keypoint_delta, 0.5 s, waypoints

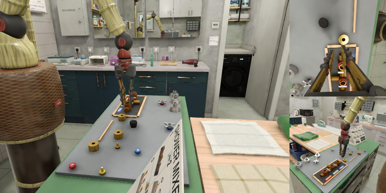R -92 321 864, 0 100 1, -99 0 14, 21. Base. Camera 1307, -1 33 94, 100 2 0

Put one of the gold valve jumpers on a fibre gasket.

R486520304499501497499501497 B500500500
